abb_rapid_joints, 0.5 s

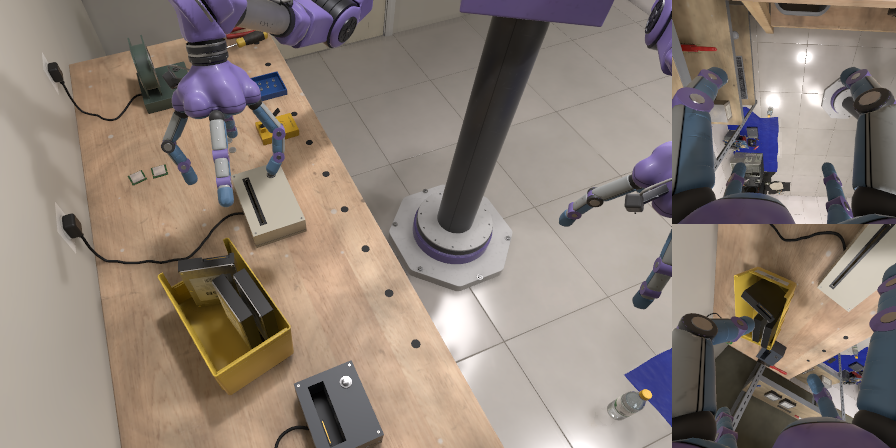R joints 65 31 58 81 -134 -74, 769 -531 1173, 38 15 -91, -37 93 -1, 116, tips 0 -68 179, 146 0 157, 0 68 179, -146 0 158. L joints 84 -10 30 115 152 -153, 780 132 1177, 0 2 -100, -15 -99 -2, 195, tips 0 110 179, 110 0 179, 0 -110 179, -110 0 179. Camera 1273 -239 1787, -57 -12 -81, -20 98 -1
T_ROB_R: MoveAbsJ [65.2,30.7,57.9,80.9,-133.9,-74.3], vmax, fine, tool0;
T_ROB_R: g_MoveTo 116.2;
T_ROB_R: Set_thumb [0.0,-67.8,178.7];
T_ROB_R: Set_index [146.3,0.0,157.3];
T_ROB_R: Set_middle [0.0,68.0,178.8];
T_ROB_R: Set_ring [-145.9,0.0,157.7];
T_ROB_L: MoveAbsJ [84.2,-10.3,29.7,114.5,151.6,-152.7], vmax, fine, tool0;
T_ROB_L: g_MoveTo 195.4;
T_ROB_L: Set_thumb [0.0,109.8,178.8];
T_ROB_L: Set_index [109.9,0.0,178.8];
T_ROB_L: Set_middle [0.0,-109.9,178.8];
T_ROB_L: Set_ring [-109.9,0.0,178.8];

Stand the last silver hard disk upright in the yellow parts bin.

T_ROB_R: MoveAbsJ [65.3,30.6,57.7,81.3,-134.4,-74.1], vmax, fine, tool0;
T_ROB_R: g_MoveTo 116.1;
T_ROB_R: Set_thumb [0.0,-68.0,178.7];
T_ROB_R: Set_index [146.6,0.0,157.3];
T_ROB_R: Set_middle [0.2,68.0,178.8];
T_ROB_R: Set_ring [-145.3,0.0,158.1];
